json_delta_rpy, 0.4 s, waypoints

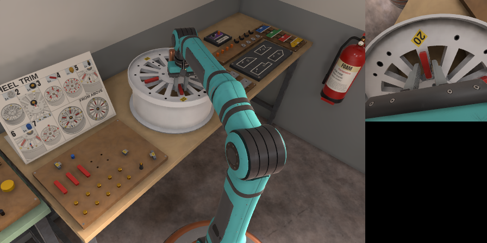R 565 -249 166, 0 0 -100, 50 86 0, 28. Base. Camera -105 459 919, 48 -53 -70, -69 -72 8

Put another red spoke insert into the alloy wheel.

{"arm": {"position": {"x": -0.4, "y": 6.8, "z": 18.2}, "rotation": {"roll": 0.0, "pitch": 0.0, "yaw": 0.5}}, "base": {"forward": 0.2, "left": 0.0, "turn_left": 0.0}}
